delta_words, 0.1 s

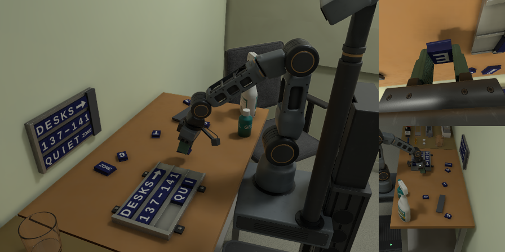R -17 631 963, -29 95 11, -37 -1 -93, 33. Base. Camera 690, 0 49 87, 100 0 0

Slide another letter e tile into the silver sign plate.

R right 19 down 1 near 60 tipaway 0 close 9 B500500500
